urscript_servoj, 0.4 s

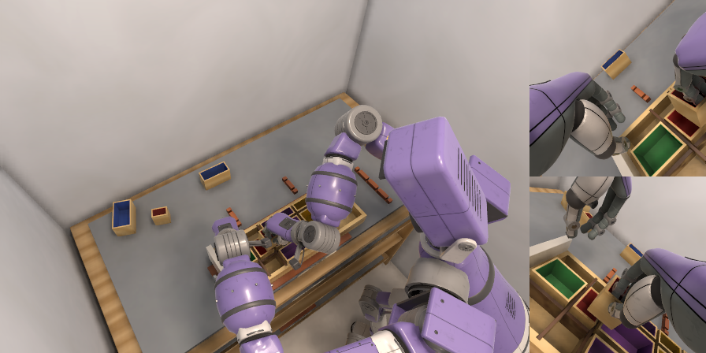R joints 143 1 -110 110 70 -90 127, 471 66 159, 13 -4 -99, 94 -31 13, 0, tips 17 44 121, 22 59 124, 4 56 122, -10 40 66. L joints 130 51 -96 98 95 -54 3, 569 140 185, 0 0 -100, -71 71 0, 20, tips 14 -29 124, 21 -66 126, 4 -62 126, -10 -40 66. Torso joints 392. Base. Camera 298 485 1104, 26 -52 -81, -90 -44 0
servoj([2.5040, 0.0241, -1.9240, 1.9189, 1.2201, -1.5688, 2.2225]) # right
rq_move(255) # right
set_thumb([0.017, 0.044, 0.121]) # right
set_index([0.022, 0.059, 0.124]) # right
set_middle([0.004, 0.056, 0.122]) # right
set_ring([-0.010, 0.040, 0.066]) # right
servoj([2.2684, 0.8829, -1.6823, 1.7142, 1.6625, -0.9473, 0.0520]) # left
rq_move(203) # left
set_thumb([0.014, -0.029, 0.124]) # left
set_index([0.021, -0.066, 0.126]) # left
set_middle([0.004, -0.062, 0.126]) # left
set_ring([-0.010, -0.040, 0.066]) # left
set_torso([0.392])
set_base([0.000, 0.000, 0.0000])

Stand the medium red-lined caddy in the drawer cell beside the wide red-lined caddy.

servoj([2.3447, -0.1042, -1.8023, 1.8662, 1.1439, -1.7710, 2.2750]) # right
set_thumb([0.018, 0.060, 0.114]) # right
set_index([0.021, 0.051, 0.121]) # right
set_middle([0.005, 0.051, 0.119]) # right
servoj([2.2681, 0.8845, -1.6824, 1.7160, 1.6621, -0.9463, 0.0526]) # left
rq_move(204) # left
